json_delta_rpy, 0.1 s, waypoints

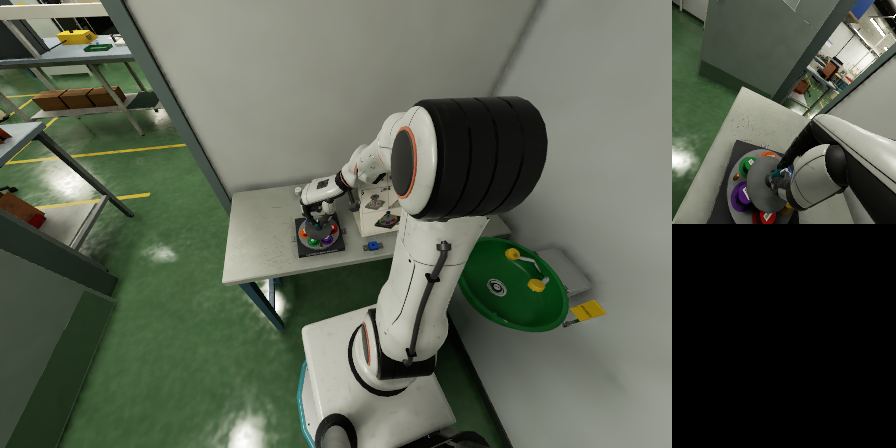R 507 58 88, 2 5 -100, 43 90 6, 3, tips 22 49 176, 23 82 178, 9 64 89, -15 61 79, -31 60 72. Base. Head -16 52. Camera 12 135 717, 58 -17 -79, -28 -96 0

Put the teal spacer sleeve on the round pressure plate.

{"arm": {"position": {"x": 0.1, "y": -0.1, "z": -2.1}, "rotation": {"roll": 0.1, "pitch": -0.2, "yaw": 0.1}, "grip": 0.04, "thumb": {"thumb_x": -0.1, "thumb_y": -1.8, "thumb_z": 0.0}, "index": {"index_x": 0.0, "index_y": 2.0, "index_z": 0.0}, "middle": {"middle_x": -0.1, "middle_y": 0.0, "middle_z": -0.2}, "ring": {"ring_x": -0.3, "ring_y": 0.4, "ring_z": -0.5}, "little": {"little_x": 0.6, "little_y": -0.1, "little_z": 0.0}}, "base": {"forward": 0.4, "left": -0.6, "turn_left": 0.1}, "head": {"pan": 0.2, "tilt": 0.0}}
